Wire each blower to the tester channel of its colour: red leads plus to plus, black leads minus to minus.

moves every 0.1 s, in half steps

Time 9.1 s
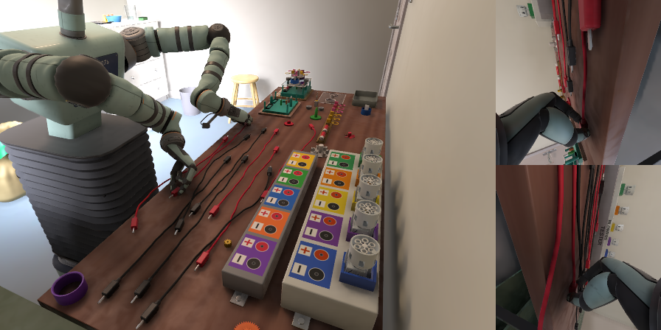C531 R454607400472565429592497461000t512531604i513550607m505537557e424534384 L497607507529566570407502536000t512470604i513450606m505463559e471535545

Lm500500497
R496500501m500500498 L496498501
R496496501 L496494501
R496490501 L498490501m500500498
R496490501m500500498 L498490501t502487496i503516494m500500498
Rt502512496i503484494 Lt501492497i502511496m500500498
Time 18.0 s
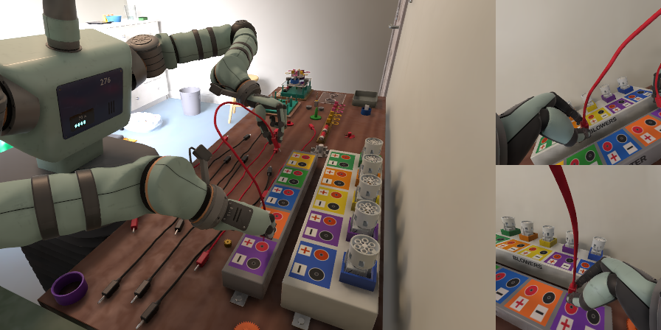C531 R506589343526581553590500456002t512529605i514549607m505538553e408542296 L515571397514584447410534529002t513471604i514451606m505462553e494530500

hold
L501494502
hold
L498496501
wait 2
R496506499
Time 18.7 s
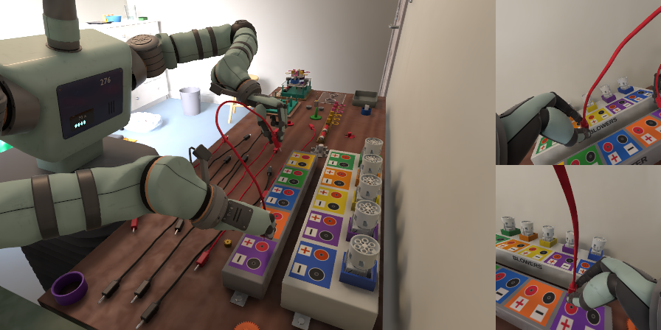C531 R506589343526581552590500456002t512529605i514549607m505538553e408542296 L515570397514584447410534529002t513471604i514451606m505462553e494530500

R493514498 L499496498
R494514500 L509496481499500504500
R496510501 L521494458499500511500
R498506501 L532494438498502515500
R498504499500502500500 L540494423497502518500t503489496i501510496
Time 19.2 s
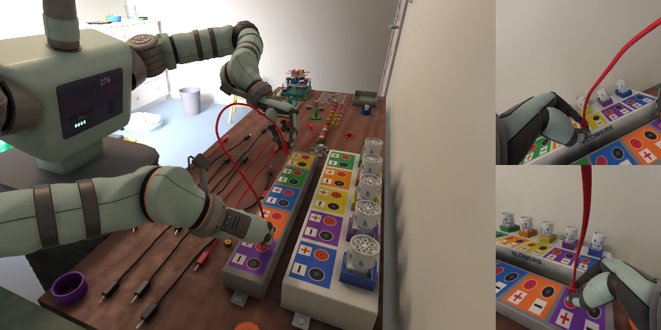C531 R505592343526581552590500456002t513530605i514549607m505538553e408544296 L521570386506584447408525529002t513471604i514451606m505462553e497530493

R496502501500516500500 L544496416497502520500t502487496i501512496
R495500504500530500500 L545500414498502521500t503485495i502514495
R495498504500538500500t502512496i502486495 L547508413496502522500t502484494i502516494e506506407
R495498504500540500500t502514495i502485494 L548516417496500520500t502483494i503518493
R495496506500538500500t502516494i502483493 L545530426497500520500t502481493i504520492
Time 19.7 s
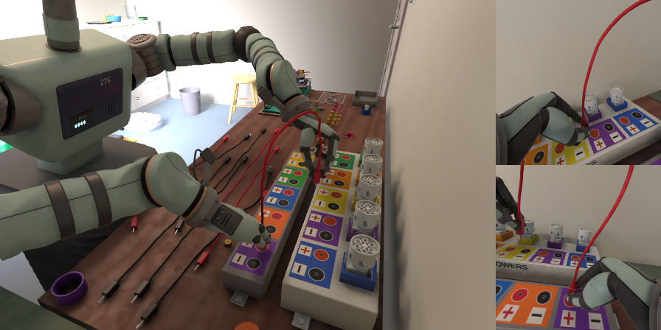C531 R505593343540581543572500431001t513529605i513549606m505538553e409548297 L533574363488583445405506531001t514470604i513450606m505462553e499531469

R497496505500538500500t502518493i503482493 L538540437497502518500
R498496507500540500500t502520492i504480492 L527544459497500511500
R496496507498538499500t502520492i503479491 L515542481
R497494505498522499500 L507524496
Rt504519492 L501506502499500498500t501485494i503518493
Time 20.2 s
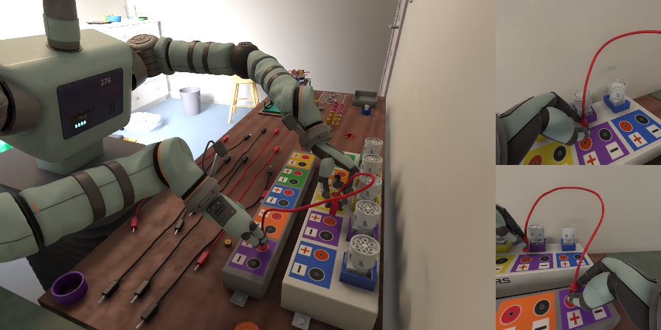C531 R505593343551581529550500414001t512530604i513549606m505538553e416552300 L539583354481581444405500531001t514469604i513450606m505462553e497539456

Rt504514495i503484494 L496498501t500490497i502512496
Rt503510497i502489496 Lt500492497i502511497
hold
hold
hold
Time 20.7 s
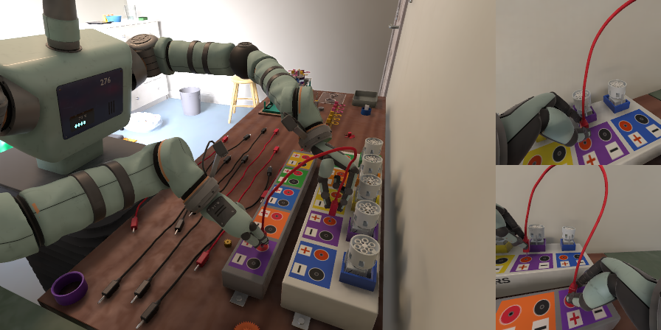C531 R505593343551581529550500414002t513529605i513549606m505538553e416552300 L539583354482581444405500531002t513471604i513451606m505462553e497540456

hold
hold
hold
hold
hold
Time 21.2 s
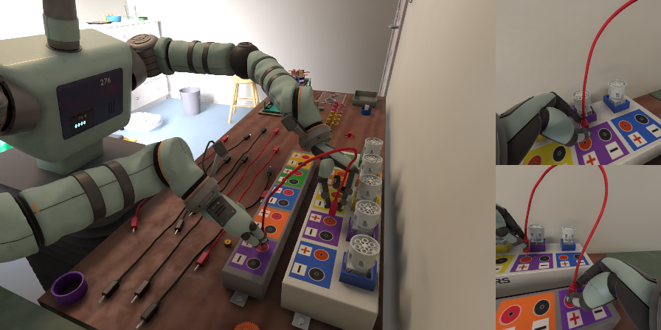C531 R505593343551581529550500414002t513529605i513549606m505538553e416552300 L539583354482581444405500531002t513471604i513451606m505462553e497540456

hold
hold
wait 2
L497502505
L498506507
L500508506
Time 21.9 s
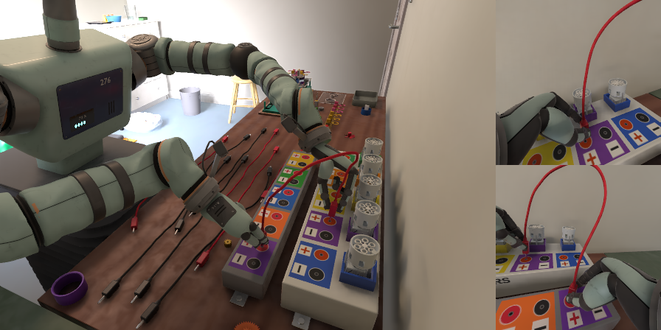C531 R505593343551581529550500414002t513529605i513549606m505538553e416552300 L539584355482581444405500531002t513471604i513451606m505462553e497540456

L497506505
L495504506
L494502508
L493502506
hold
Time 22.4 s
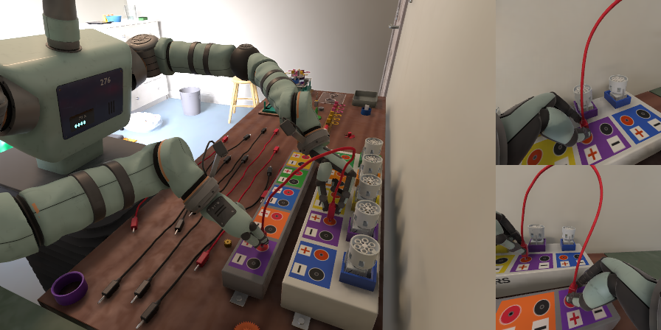C531 R505593343551581529550500414002t513529605i513549606m505538553e416552300 L538586356482581444405500531002t513471604i513451606m505462553e497541457

L497498503t500490497i502511496
Lt500488496i502513495
Lt500486495i502515494
Lt500490497i501510497
hold
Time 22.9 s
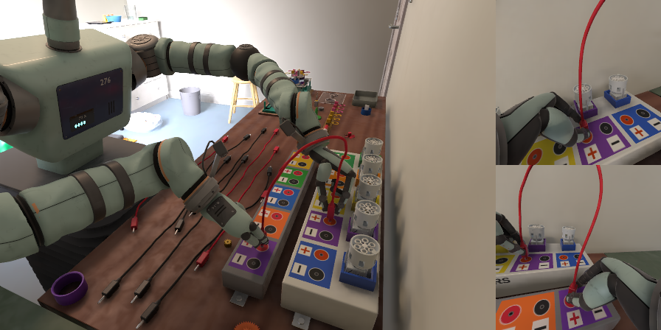C531 R505593343551581529550500414002t513529605i513549606m505538553e416552300 L538586356482581444405500531002t512471604i513451606m505462553e497541457

hold
hold
hold
hold
Rt501511496i502489497
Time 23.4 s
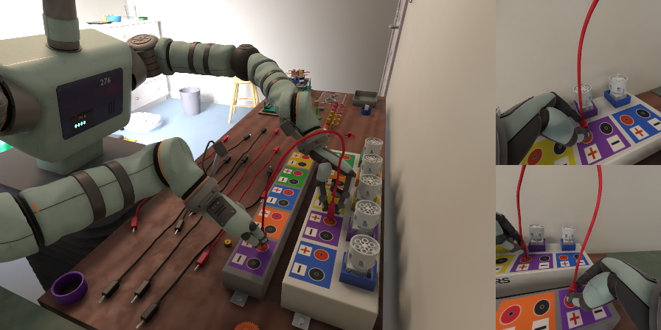C531 R505593343551581529550500414002t513529605i513549606m505538553e416552300 L538586356482581444405500531002t512471604i514451606m505462553e497541457

hold
hold
hold
hold
hold
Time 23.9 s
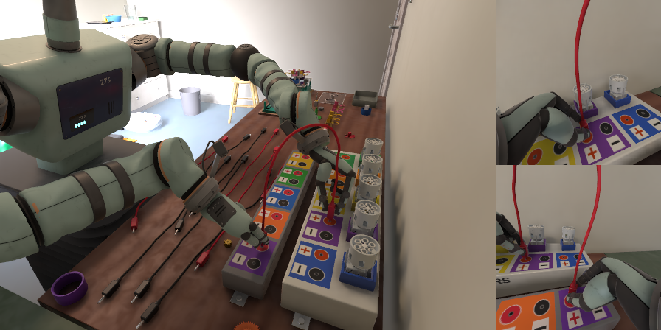C531 R505593343551581529550500414002t513530604i514550607m505538553e416552300 L538586356482581444405500531002t512471604i514451606m505462553e497541457

R499498502t501512496i501486495 L497500503t502489496i502512495
R499502502t502518494i502481493 L497502503t503483494i503518493
R499506502t503519493i503480492 L497508503t503480492i503520491
R499512502t503521492i504478491 L496512501t503481493i502519492
R499514502t503524489i505474488 L498512501t503479491i500522490
